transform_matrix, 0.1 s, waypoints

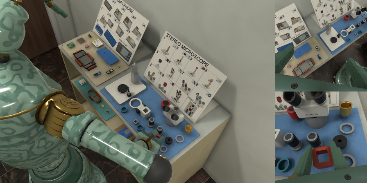R 372 -395 68, 82 -1 -58, -1 -100 0, 36. L 453 175 496, 40 -46 -80, -85 -50 -14, 110. Base. Camera -123 -657 1139, 48 37 -80, 61 -79 0
right matrix: 0.577 -0.013 0.816 0.372 -0.007 -1.000 -0.011 -0.395 0.816 0.000 -0.577 0.068; gripper: 0.036
left matrix: 0.337 -0.853 0.399 0.453 -0.733 -0.504 -0.456 0.175 0.590 -0.139 -0.795 0.496; gripper: 0.110
base: 0.000 0.000 0.000

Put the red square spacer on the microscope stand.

right matrix: 0.578 -0.014 0.816 0.392 -0.008 -1.000 -0.011 -0.368 0.816 0.000 -0.578 0.109; gripper: 0.000
left matrix: 0.338 -0.852 0.399 0.453 -0.731 -0.505 -0.459 0.175 0.593 -0.137 -0.793 0.496
